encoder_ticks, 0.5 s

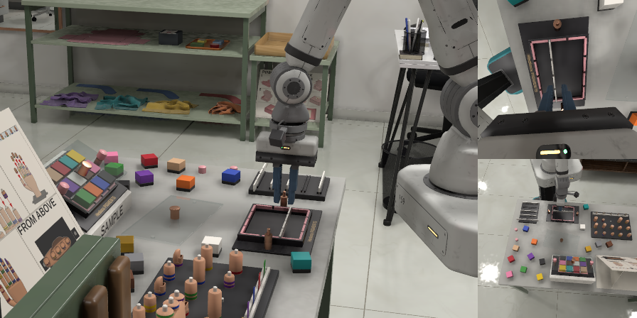R joints 6 20 137 -2 22 -74, 410 -41 50, 0 -1 -100, 93 -36 1, 16. Torso joints 481. Camera 744 1345 606, -16 -93 -32, -99 16 3
2120,2280,3609,2029,2300,1207,16,481

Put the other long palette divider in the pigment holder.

2334,2300,3535,2043,2355,981,16,481
